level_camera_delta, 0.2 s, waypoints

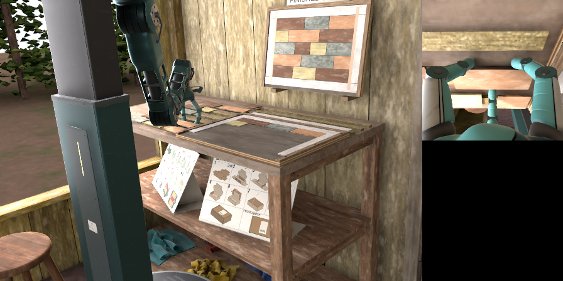R -140 435 1715, 0 100 0, 18 0 -98, 78, tips 0 -47 152, 41 24 152, -41 24 152. Base. Camera 452, -2 29 96, 100 8 0

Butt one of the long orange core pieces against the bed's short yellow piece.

R500500500500500500487t500503500i496498500m504498500 B500500500
